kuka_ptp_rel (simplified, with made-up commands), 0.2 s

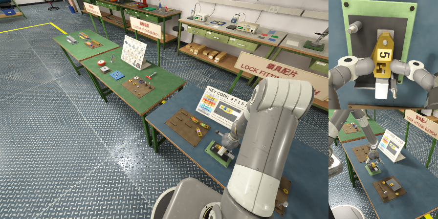R joints -13 43 -14 118 20 26 -16, 512 5 52, -2 1 -100, 97 -22 -2, 22, tips 0 -25 159, 30 94 177, 0 20 160, -30 103 174. Torso joints 929. Base. Camera 6 196 902, 55 33 -77, 51 -86 0

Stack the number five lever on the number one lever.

PTP_REL {A1 -0.04, A2 -0.05, A3 -0.05, A4 0.01, A5 -0.03, A6 0.05, A7 0.00}
GRIP(7.5)
SET_thumb({thumb_x 0.0, thumb_y -9.0, thumb_z 4.5})
SET_middle({middle_x 0.0, middle_y 13.5, middle_z 6.6})
SET_ring({ring_x 0.0, ring_y -4.5, ring_z 3.0})
